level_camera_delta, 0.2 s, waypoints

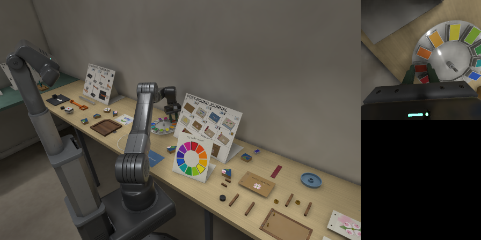R -114 896 1450, 0 100 0, -93 0 -38, 31. Base. Camera 928, -4 53 85, 100 7 0

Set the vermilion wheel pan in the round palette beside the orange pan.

R500503500500500500470 B500500500
